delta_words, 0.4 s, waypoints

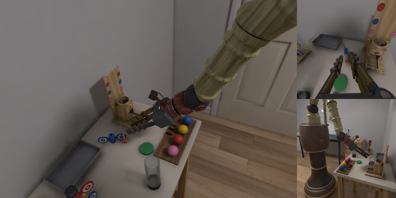R -98 568 495, -80 59 12, 14 0 99, 25. Camera 667, -4 66 75, 100 7 0

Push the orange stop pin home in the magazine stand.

R left 33 down 33 away 4 tipleft 1
